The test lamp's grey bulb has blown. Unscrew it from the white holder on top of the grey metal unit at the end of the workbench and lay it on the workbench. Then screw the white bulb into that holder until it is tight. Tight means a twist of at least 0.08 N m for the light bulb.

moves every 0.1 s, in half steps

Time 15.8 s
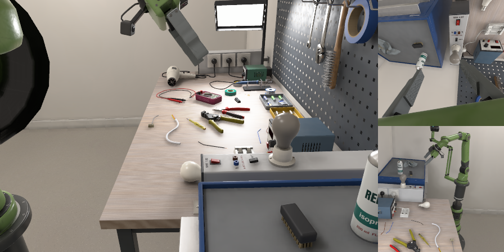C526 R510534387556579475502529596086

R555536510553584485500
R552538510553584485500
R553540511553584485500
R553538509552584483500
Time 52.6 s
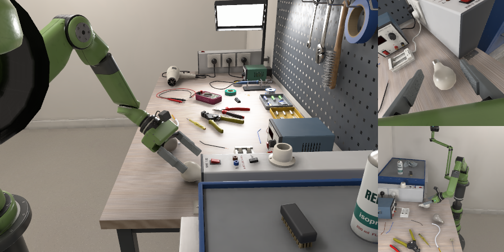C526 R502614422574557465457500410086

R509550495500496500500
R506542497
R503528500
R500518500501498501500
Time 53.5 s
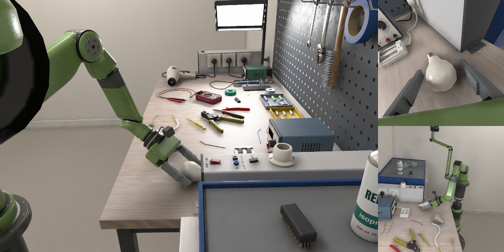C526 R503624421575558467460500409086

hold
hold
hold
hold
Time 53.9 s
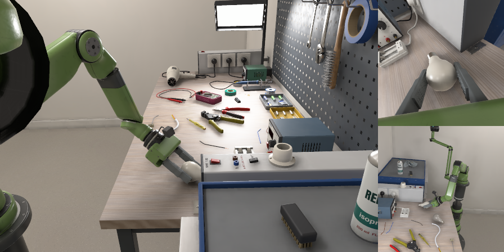C526 R503624421575558467460500409056

hold
R500498500
R500492500500500500497
R500480500501504499500
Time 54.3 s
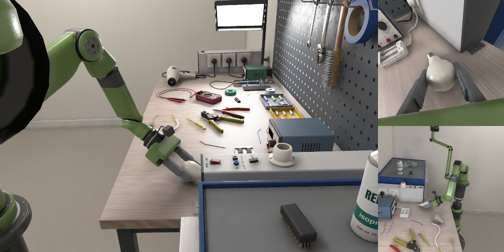C526 R503623421575558467459500409055

R499464501504508499500
R499442501514518498500
R497418497524532497500
R500402492536548498500
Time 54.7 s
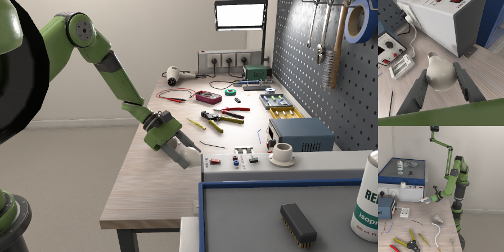C526 R503609421570561462445512418055

R505394488547560498500
R514396482555570502500
R523402477559574503500
R535412474561574505500
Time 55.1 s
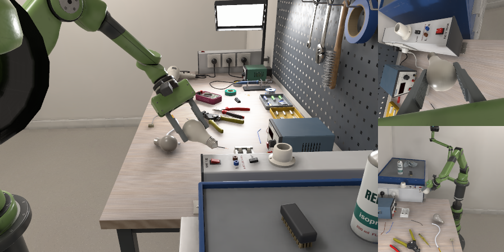C526 R506590417551576459416534457055

R546420470561574505500
R559430466560574508500
R569438463562572509500
R580448461563570511500
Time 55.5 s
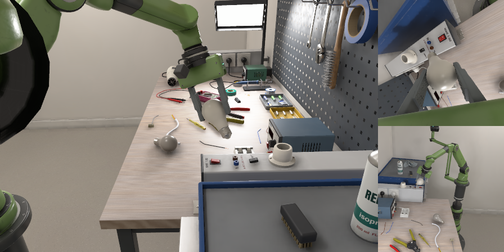C526 R519574410526594480410531529055

R587454460566566511500
R596464457566562511500
R600474456565556509500
R594486459559548509500
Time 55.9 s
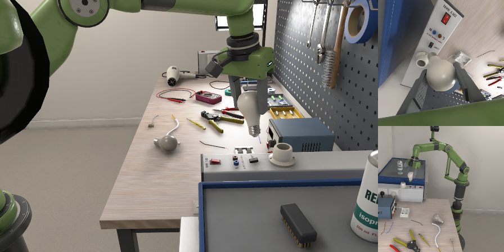C526 R536567402517598511428505569055

R589496461553540509500
R570504470544530507500
R551510476531520505500
R532510485521512503500
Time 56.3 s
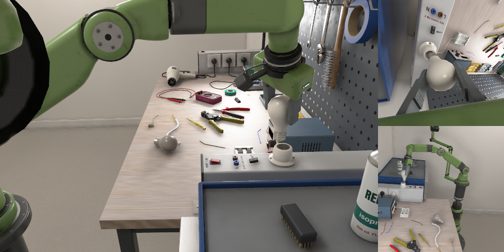C526 R551567395518591538446477581055

R517508492513506502500
R509504498506504500500
hold
hold
hold
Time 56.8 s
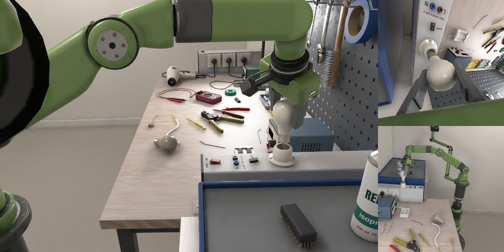C526 R554569394518589543449471581055

R500506503
R501510504
R501512501
R501510499
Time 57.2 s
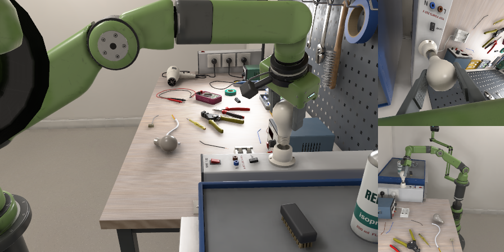C526 R554570394518589543449471581055

R500510500
R500508500
hold
hold
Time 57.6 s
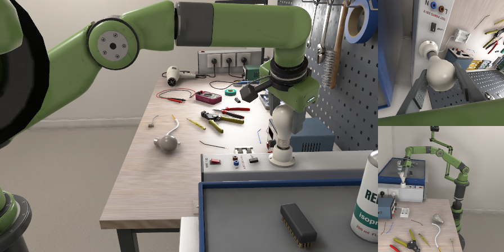C526 R554572394518589542449472581055

hold
R500506500
R500514500
R500516500
R500514500
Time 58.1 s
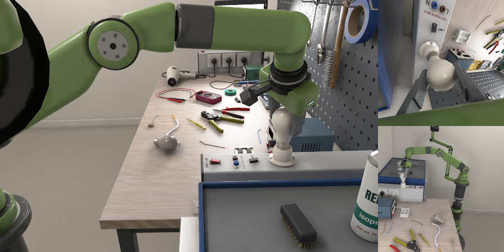C526 R554574394518589543449471581055

R500512500
R500510500500502500500
R500506500500510500500
R501504499499520501500
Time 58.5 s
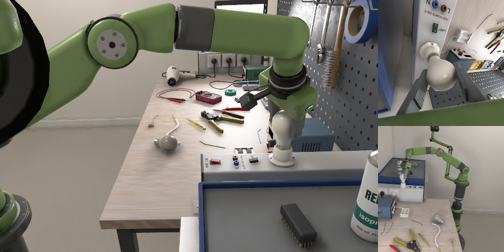C526 R554575394520589542451472583055

R501504499500542503500
R503504497500562506500
R502504496498574510500
R500504497499580517500
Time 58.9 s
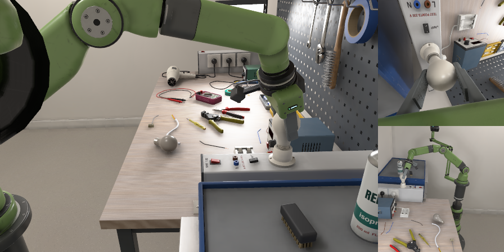C526 R555576394531590531488471595055

R500504497503586521500
R500504497509592525500
R499504499514598525500
R499504499517604522500
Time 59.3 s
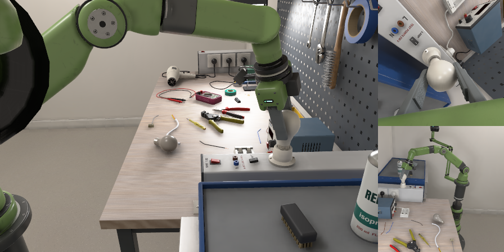C526 R554576393531594514551471581055

R501504499523608520500
R501504499527606516500
R503502497529606509500
R504502496528604504500
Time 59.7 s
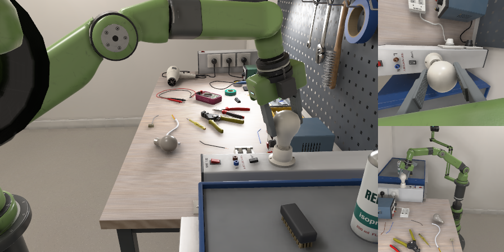C526 R554576393528596508592471528055

R503502495527600497506
R505502493524596494500
R503502492522590491500
R500502492519588488500
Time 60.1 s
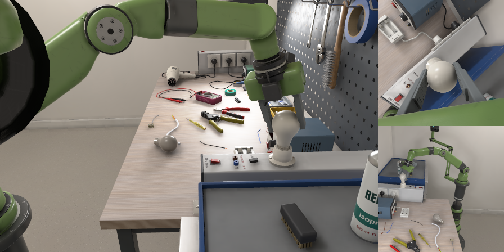C526 R556576393534594503583471451055

R500502492513586488500
R499504490509582489500
R498504491503564492500
R497504494502544496500
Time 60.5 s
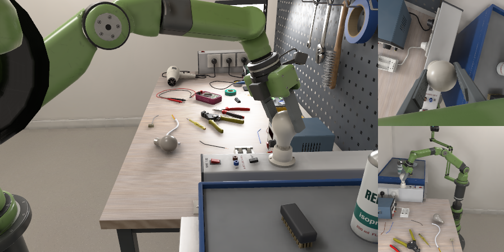C526 R556576392540591492546472416055

R496504496499524499500
hold
hold
R496504498499502501513
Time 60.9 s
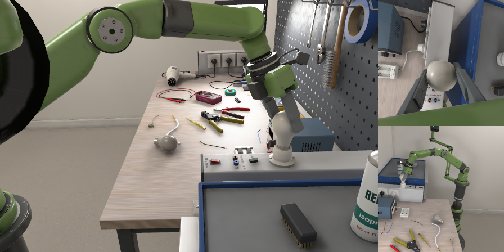C526 R556576392540591486533472410055

hold
hold
hold
hold
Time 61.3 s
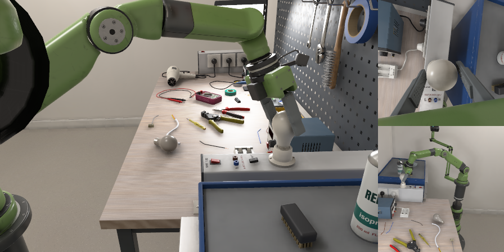C526 R556576392539591485532472410068

hold
R500498500499494501500
R500500500493470504500
R501500501487442509500
R500500503481414512500
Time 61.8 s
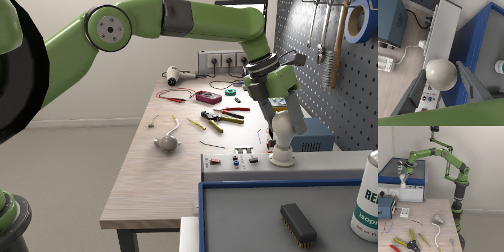C526 R556576392539592489551469420068

R498500504478396512500
R497500503478390509500
R500500503478386506500
R500498503479384500500
